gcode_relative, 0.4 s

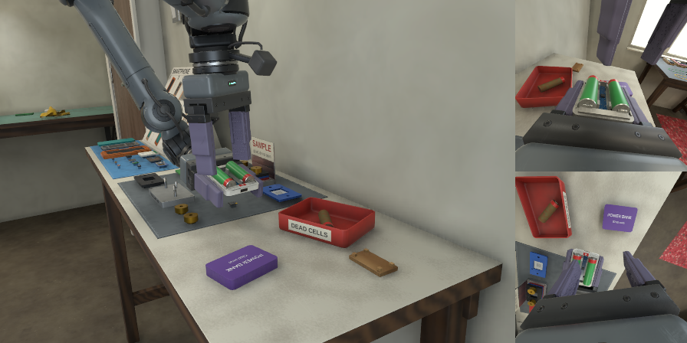R 321 -2 140, 2 -1 -100, -86 -51 -1, 78. L 351 28 75, 9 -97 -21, -100 -9 0, 63. Base. Camera 100 -534 277, 44 86 -27, 88 -47 -5

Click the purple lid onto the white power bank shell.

T1 G91 G1 X-12.0 Y-46.9 Z-16.9 A-11.9 B-7.6 C29.4 S77.6
T2 G91 G1 X0.0 Y0.0 Z0.0 A0.0 B0.0 C0.0 S45.0
